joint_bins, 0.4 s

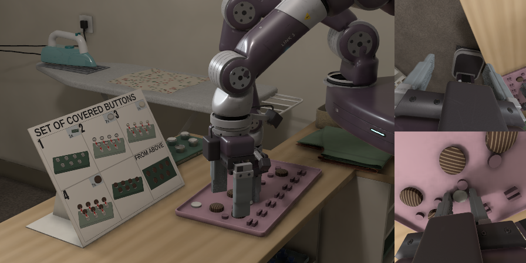R joints 15 47 42 104 0 -12 61, 301 -254 800, -1 0 -100, -97 -24 1, 34. L joints 0 32 29 67 0 52 0, 535 191 1039, 0 0 -100, 0 -100 0, 94. Torso joints 797. Base. Camera 910 1104 1503, -31 -89 -33, -95 33 0

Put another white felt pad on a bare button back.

128 128 128 127 128 129 128 81 128 128 128 128 128 128 128 255 128 128 128 128
